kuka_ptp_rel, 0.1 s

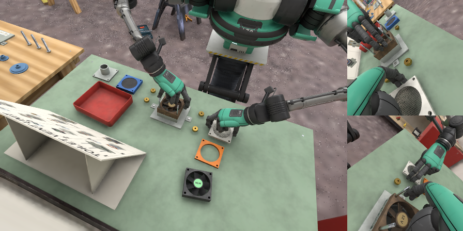R joints 81 74 -80 115 111 -61 -53, 421 -197 890, 1 0 -100, 9 100 0, 93, tips 15 -6 125, 24 101 126, 6 102 126, -10 40 65, -21 39 59. L joints 88 40 -95 101 106 -50 -46, 446 11 839, 1 -1 -100, 10 99 -1, 79, tips 14 1 126, 24 -93 126, 7 -93 125, -10 -43 55, -22 -42 51. Torso joints 224. Camera 878 -85 1421, -59 -13 -80, -30 95 7

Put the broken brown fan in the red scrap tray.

R: PTP_REL {A1 -0.65, A2 -0.06, A3 -0.17, A4 -0.31, A5 0.08, A6 0.57, A7 -0.63}
R: GRIP(96.0)
R: SET_thumb({thumb_x -0.1, thumb_y -1.1, thumb_z -0.6})
L: PTP_REL {A1 -0.23, A2 -0.06, A3 -0.06, A4 -0.14, A5 -0.11, A6 0.13, A7 -0.13}
L: GRIP(64.7)
